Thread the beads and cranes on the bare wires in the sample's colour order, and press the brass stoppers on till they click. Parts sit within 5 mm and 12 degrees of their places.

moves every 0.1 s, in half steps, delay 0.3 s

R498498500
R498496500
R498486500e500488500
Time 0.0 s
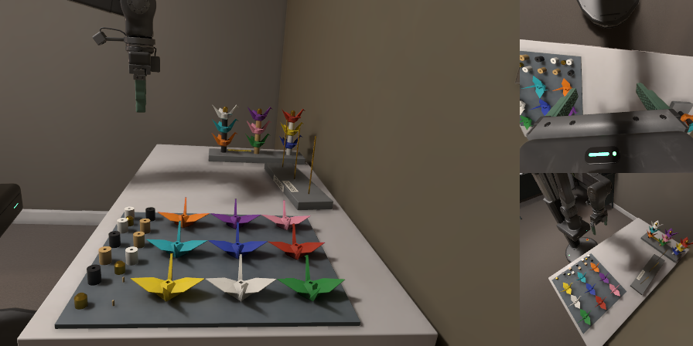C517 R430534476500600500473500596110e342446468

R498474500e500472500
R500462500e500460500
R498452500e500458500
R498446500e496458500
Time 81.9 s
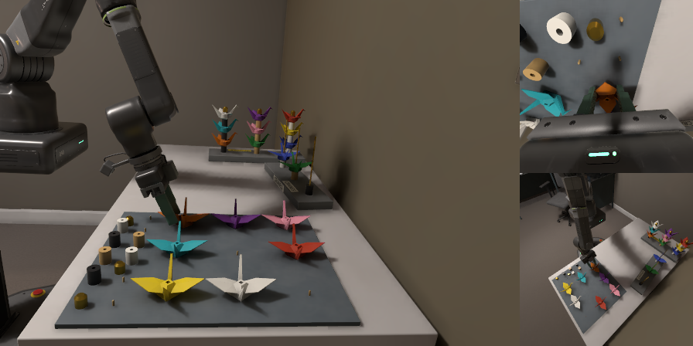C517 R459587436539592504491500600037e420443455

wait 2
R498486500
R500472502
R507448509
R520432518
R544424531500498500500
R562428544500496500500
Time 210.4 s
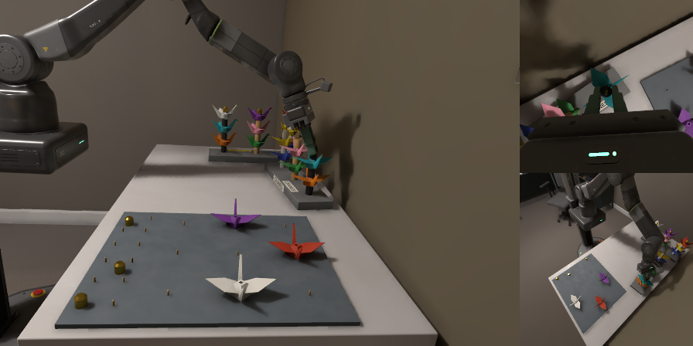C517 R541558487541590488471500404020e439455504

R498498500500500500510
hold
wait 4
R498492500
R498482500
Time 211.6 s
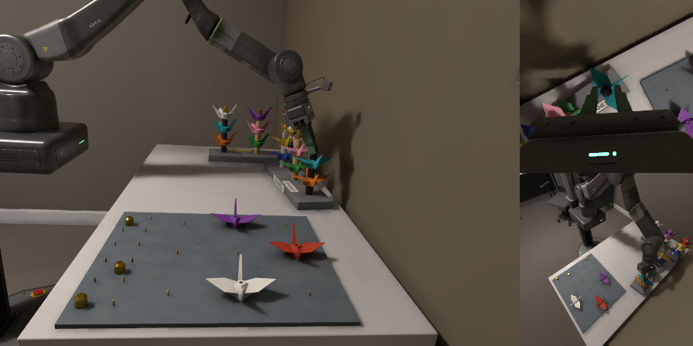C517 R541556487541591488471500404030e439454504

R487436463503526506500
R483464448505544509500
R480492440506554511500
R478508438507560511500
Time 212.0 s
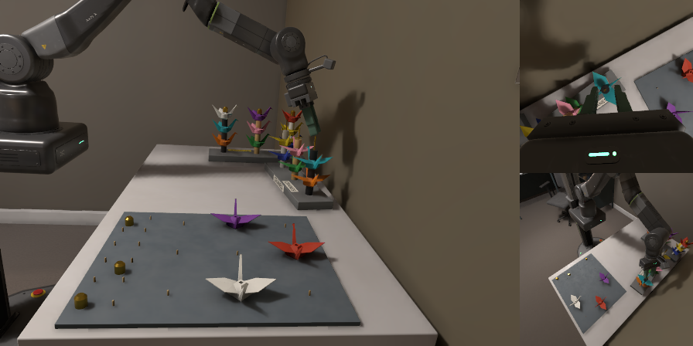C517 R540542485539591486467500406030e435448503

R476514439509562511500
R474518439509560509500
R476522441511560509500
R479524444513560506500
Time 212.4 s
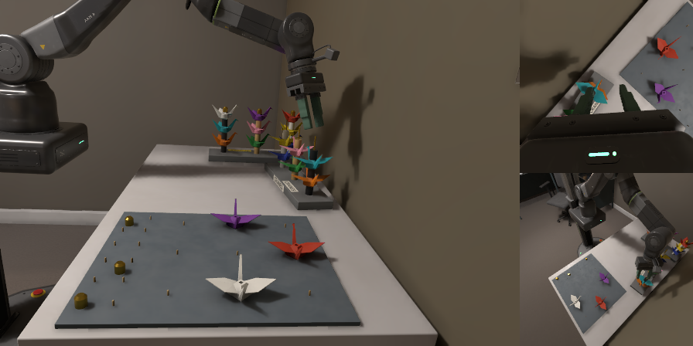C517 R536538473525594479435500424048e436450499

R479526444513560506500
R479526446513560504500
R479526448512560502500
R479524448514560500500
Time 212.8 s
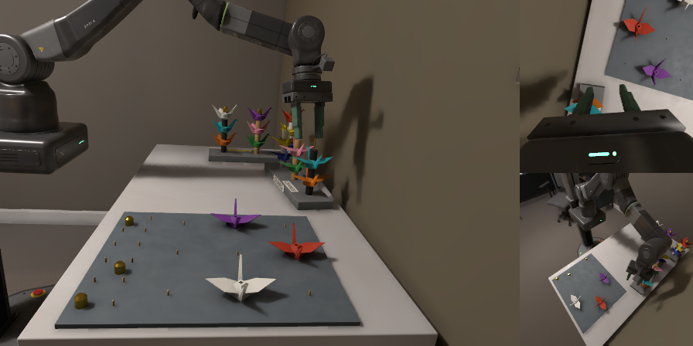C517 R532543460509597479408500461048e441457492

R481526448514562498500
R483526448514562496500
R483526448514560496500
R483524448513560494500
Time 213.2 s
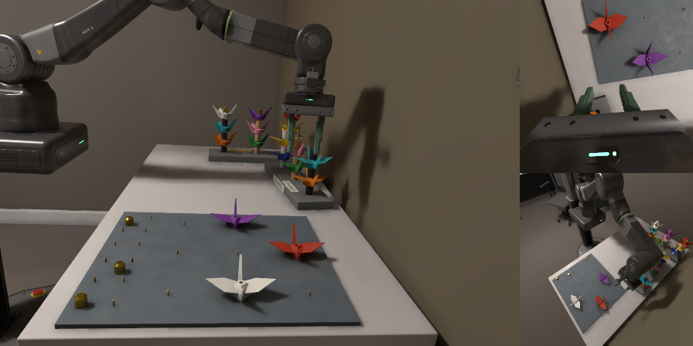C517 R528549448499599488400500505048e444464483

R483526448513560492500
R485526447511560491500
R487524447509560491500
R487524447509560489500
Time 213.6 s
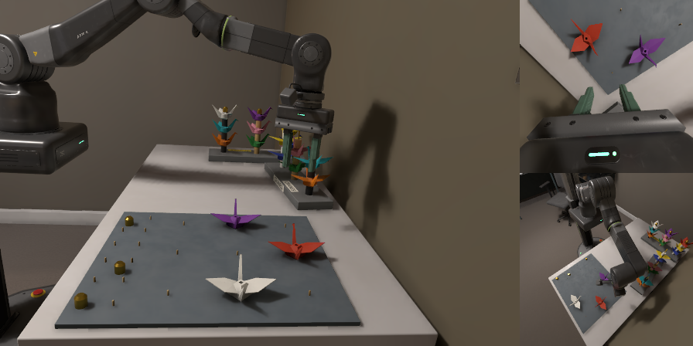C517 R524555437499600498413500549048e444468473

R487526447508560487500
R487528447506560487500
R490528451504556487500
R490528457503548490500
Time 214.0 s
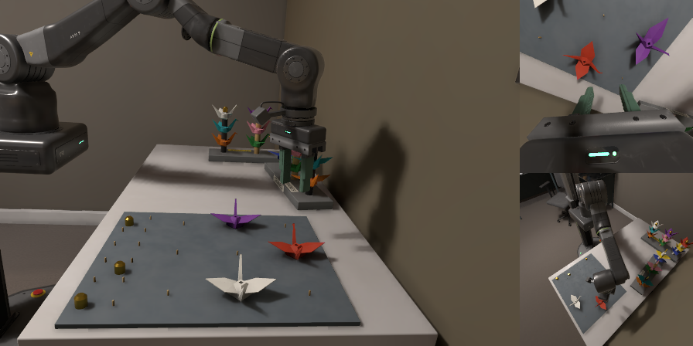C517 R522561425507600505443500582048e442469464

R492526467501534492500
R493526475499520494500
R494520485
R495514495500502500500
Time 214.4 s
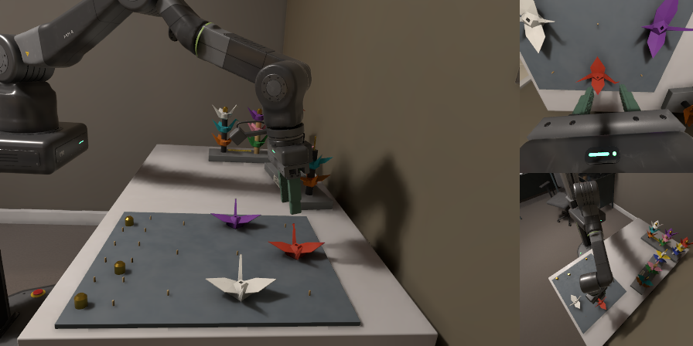C517 R520568414518598504481500598048e439469458

R498506500
hold
hold
hold
